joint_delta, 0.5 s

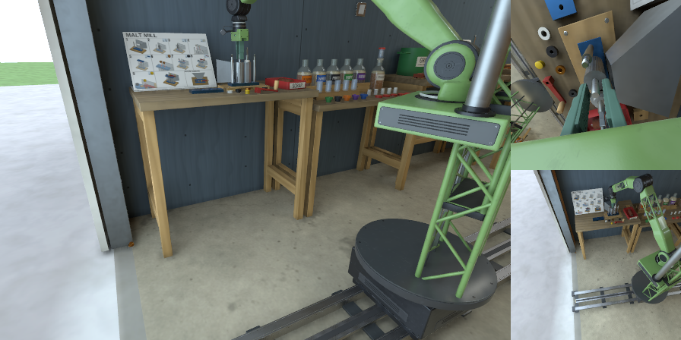R joints -5 45 81 -2 54 -65, 972 82 943, -1 -2 -100, 95 -32 0, 22. Torso joints 583. Base. Camera -192 1127 1018, 65 -65 -40, -70 -71 1

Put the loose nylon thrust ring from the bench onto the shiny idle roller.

R499489491500519500514 B500500500
